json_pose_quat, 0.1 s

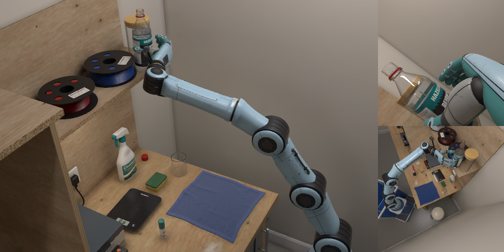R 885 520 684, 92 39 -1, 39 -92 7, 85, tips 18 6 148, 25 108 149, 5 109 149, -15 110 145, -33 113 128. Camera -717 724 1400, 80 -17 -57, -25 -97 -5
{"arm": {"position": [0.885, 0.520, 0.684], "rotation": [0.115, -0.691, -0.166, -0.694], "gripper": 0.085, "thumb": [0.018, 0.006, 0.148], "index": [0.025, 0.108, 0.149], "middle": [0.005, 0.109, 0.149], "ring": [-0.015, 0.110, 0.145], "little": [-0.033, 0.113, 0.128]}}

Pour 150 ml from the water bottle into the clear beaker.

{"arm": {"position": [0.911, 0.531, 0.684], "rotation": [0.115, -0.689, -0.166, -0.696], "gripper": 0.090, "thumb": [0.018, 0.002, 0.148], "index": [0.025, 0.109, 0.149], "middle": [0.005, 0.110, 0.149], "little": [-0.033, 0.112, 0.128]}}
